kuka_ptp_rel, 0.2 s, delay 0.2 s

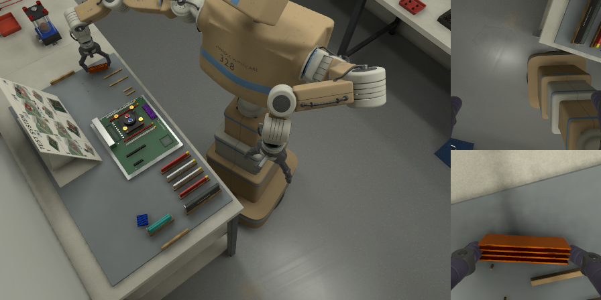R joints 60 80 -96 44 -60 21 -83, 196 -726 40, 0 0 -100, -80 60 0, 81, tips 0 -51 146, 0 47 147. L joints 143 28 -125 105 -73 42 -111, 369 253 360, 0 0 -100, 0 -100 0, 126, tips 0 75 146, 0 -74 147. Torso joints 555. Base. Camera 842 410 1388, -39 -26 -88, -54 84 0

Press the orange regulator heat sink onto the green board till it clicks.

R: PTP_REL {A1 4.32, A2 2.36, A3 2.22, A4 8.06, A5 -4.36, A6 -5.72, A7 -2.63}
R: GRIP(66.6)
L: PTP_REL {A1 -0.04, A2 -0.04, A3 -0.03, A4 -0.09, A5 0.01, A6 0.01, A7 -0.06}
